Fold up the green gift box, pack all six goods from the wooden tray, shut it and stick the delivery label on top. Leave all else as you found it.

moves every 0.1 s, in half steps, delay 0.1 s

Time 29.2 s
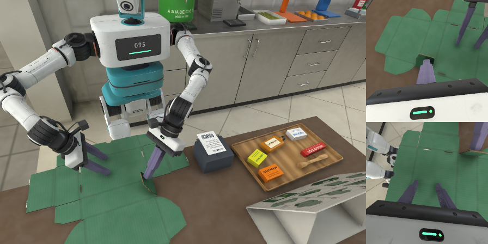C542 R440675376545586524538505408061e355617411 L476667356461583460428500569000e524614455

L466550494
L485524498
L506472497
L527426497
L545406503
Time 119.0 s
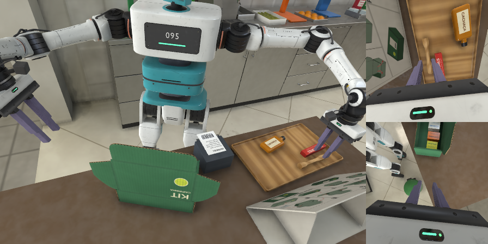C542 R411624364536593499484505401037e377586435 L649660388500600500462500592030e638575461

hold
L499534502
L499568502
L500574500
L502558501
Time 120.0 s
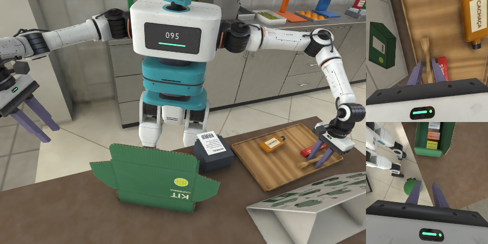C542 R411624364536593499485505401037e377586435 L649675389500600500462500592030e637577456

hold
hold
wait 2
L500494500
L500472500
L500448500
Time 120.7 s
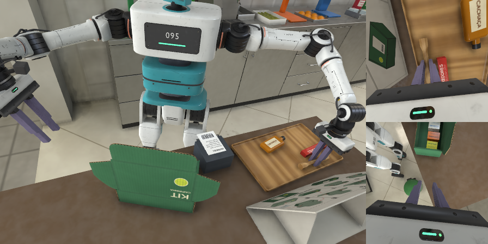C542 R411624364536593499485505401037e377586435 L649674389500600500462500592014e637576457

L500438500
L500442500
L500464500
L500486500
hold
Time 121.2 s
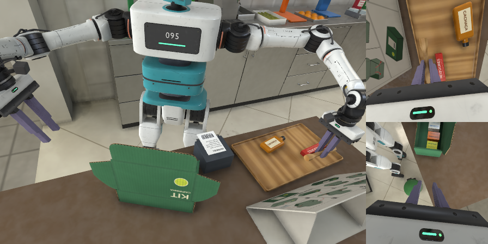C542 R411624364536593499485505401037e377586435 L649661389500600500461500592014e638574461

hold
L498500499
hold
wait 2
L471474495500504500500
L436454490500508500500e501506505
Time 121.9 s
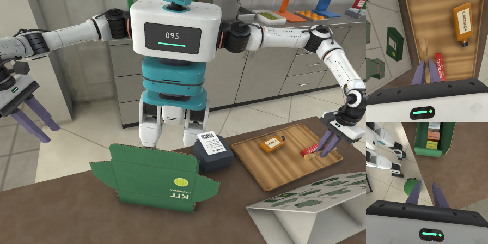C542 R411623364536593499485505401037e377586435 L644657388500600499463501593014e637574461

L406464487501510498500
L384486481500512500500
L373498479502512501500
L370500480501512503500
L370500480499514502500
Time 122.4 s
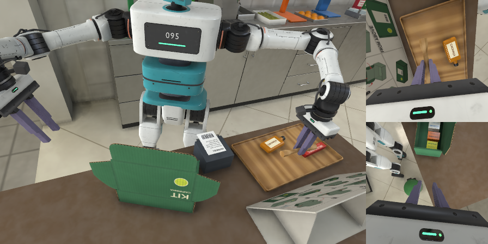C542 R411624364536593499485505401037e377586435 L615654383501600500473501596014e637577454

L370498480499514502500
L373498479502514501500
L373498479502512501500
L370500480499512502500e468520407
L370498480499514502500
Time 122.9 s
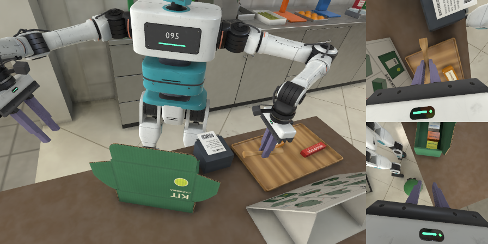C542 R411623364536593499485505401037e377586435 L579654378501600500485500599014e631583431

L373496479499514502500
L373498479499514502500
L371500478500514500500
L371500478500512500500
L370498480499512502500e402510417
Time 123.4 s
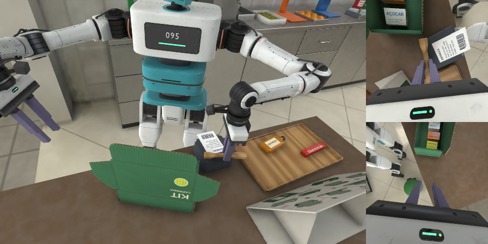C542 R411624364536593499484505401037e377586435 L539653372501600500500500600014e610589404

L372498481499514502500e401500428
L372500481499514502500e393502437
L371502478499514502500
L377512481499514502500
L388530486499512502500
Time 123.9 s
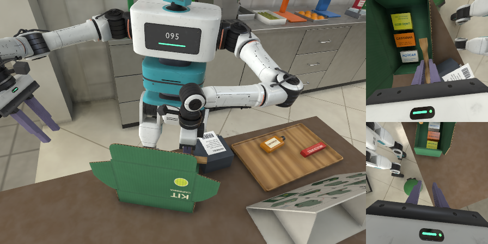C542 R411624364536593499484505401037e377587435 L504655368501600500513499599014e579590388

L429568495
L472598504498502503500
L496592507498502503500
L502568504499502502514
L502536501500500500510
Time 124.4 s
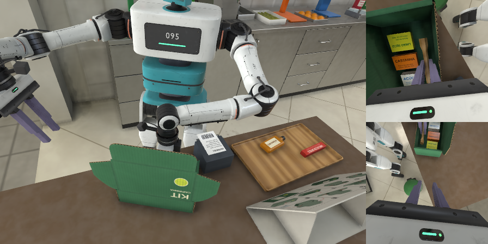C542 R411623364536593499485505401037e377587435 L497675368501600500515500599014e569600388

hold
hold
hold
hold
hold
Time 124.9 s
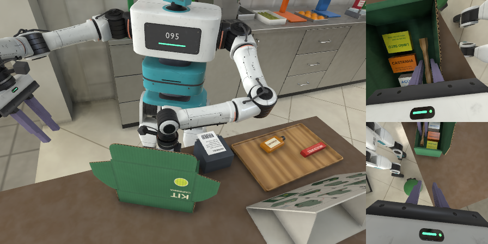C542 R411624364536593499485505401037e377587435 L498676368501600500515500599024e569601388

hold
L500452500
L503404502499498502500
L518390508499488502500
L540402514499474502503
L574440520500450504500
